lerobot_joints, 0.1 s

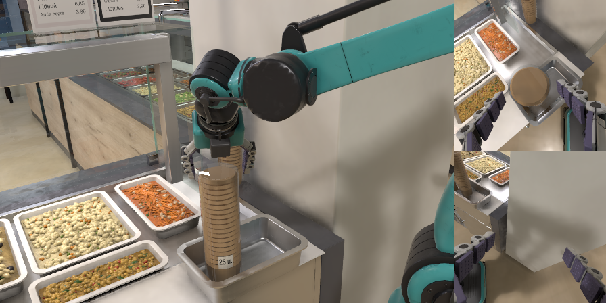R joints 7 -3 101 49 74 97, 522 -55 1287, 36 68 -64, 91 -41 8, 116. L joints 73 -11 111 31 71 119, 272 541 1180, 55 16 -82, 29 -96 0, 94. Torso joints 210. Camera -462 355 1523, 90 21 -38, 20 -98 -5
{"right_j1.pos": 7.3, "right_j2.pos": -3.2, "right_j3.pos": 100.6, "right_j4.pos": 48.7, "right_j5.pos": 74.2, "right_j6.pos": 97.5, "right_grip.pos": 100, "left_j1.pos": 72.8, "left_j2.pos": -11.4, "left_j3.pos": 110.6, "left_j4.pos": 30.6, "left_j5.pos": 71.4, "left_j6.pos": 118.8, "left_grip.pos": 81, "t1.pos": 210.4}

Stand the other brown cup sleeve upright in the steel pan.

{"right_j1.pos": 7.2, "right_j2.pos": -3.0, "right_j3.pos": 100.6, "right_j4.pos": 48.7, "right_j5.pos": 74.2, "right_j6.pos": 97.5, "right_grip.pos": 100, "left_j1.pos": 66.1, "left_j2.pos": -8.9, "left_j3.pos": 108.1, "left_j4.pos": 30.7, "left_j5.pos": 66.8, "left_j6.pos": 123.7, "left_grip.pos": 81, "t1.pos": 210.3}
